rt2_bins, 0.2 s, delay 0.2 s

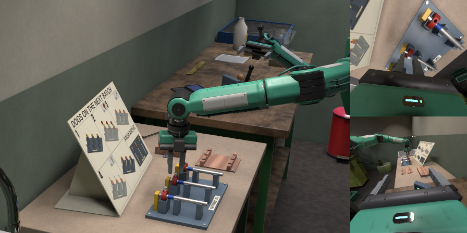R 591 -9 296, -19 98 -7, 98 19 7, 110. L 408 838 100, 1 -1 -100, -76 -66 0, 22. Base. Camera -426 2154 812, 51 -79 -33, -83 -56 6

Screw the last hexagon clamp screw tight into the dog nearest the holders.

0 128 128 128 128 128 128 0 129 127 131 128 129 191 203 128 128 128
